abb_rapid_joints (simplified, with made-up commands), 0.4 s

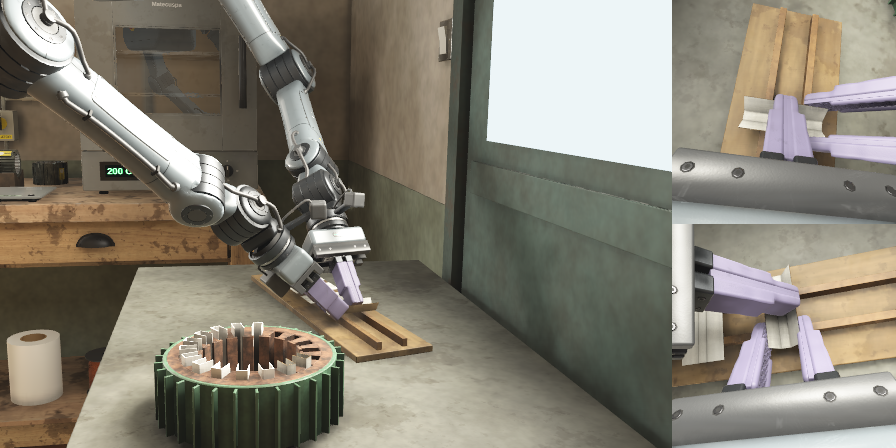R joints 29 31 -88 80 4 -20 -130, 435 -40 37, 51 48 -71, 69 -72 0, 29. L joints 28 22 -81 72 -1 -19 -136, 462 -17 41, 49 -51 -70, -73 -69 -1, 0. Torso joints 652. Base. Camera 785 -1033 353, -32 93 -18, 94 33 1
T_ROB_R: MoveAbsJ [28.6,30.8,-87.9,79.8,4.5,-19.7,-130.1], v10, fine, tool0;
T_ROB_R: g_MoveTo 28.9;
T_ROB_L: MoveAbsJ [27.6,21.9,-80.7,72.2,-1.2,-19.0,-135.8], v10, fine, tool0;
T_ROB_L: g_MoveTo 0.0;
Set_torso [651.7];
Set_base [0.0,0.0,0.0];

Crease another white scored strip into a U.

T_ROB_R: MoveAbsJ [28.6,31.2,-87.9,80.6,4.8,-19.9,-130.2], v20, fine, tool0;
T_ROB_R: g_MoveTo 25.6;
T_ROB_L: MoveAbsJ [27.6,21.7,-80.7,71.8,-1.3,-19.1,-135.9], v10, fine, tool0;
